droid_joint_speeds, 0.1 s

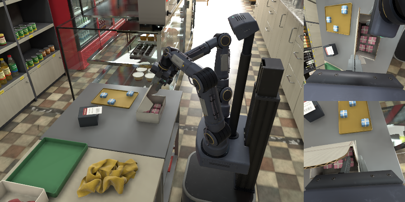R joints -41 9 -13 111 -42 45 50, 464 -115 838, 54 1 -84, -2 -100 -3, 24. L joints -39 19 9 84 -40 74 -36, 459 13 943, 49 2 -87, -87 -3 -49, 1. Torso joints 251. Base. Camera 89 1261 1661, 25 -80 -54, -96 -27 -3

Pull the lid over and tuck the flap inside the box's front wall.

[-0.08, -0.19, 0.07, -0.04, 0.06, 0.27, -0.05, 0.78, 0.00, 0.00, 0.00, 0.00, 0.00, 0.00, 0.00, 1.00, 0.000, 0.000, 0.000, 0.00]
